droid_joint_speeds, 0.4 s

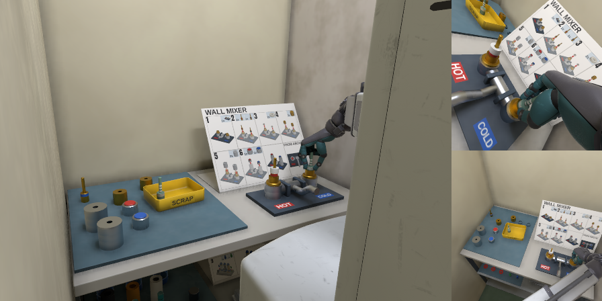R joints 37 84 164 36 -73 -76, 649 -315 95, 0 0 -100, 85 52 0, 17, tips 15 30 121, 24 61 123, 7 63 123, -8 31 77, -18 31 69. Torso joints 699. Base. Camera -147 353 433, 88 -39 -28, -40 -92 2

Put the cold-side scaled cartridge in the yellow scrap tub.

[0.00, 0.07, -0.003, -0.01, -0.06, 0.05, 0.98, 0.001, 0.004, 0.000, -0.001, -0.003, 0.000, -0.002, -0.003, -0.001, 0.000, -0.002, -0.007, 0.001, -0.003, -0.013, 0.000, 0.000, 0.000, 0.000]
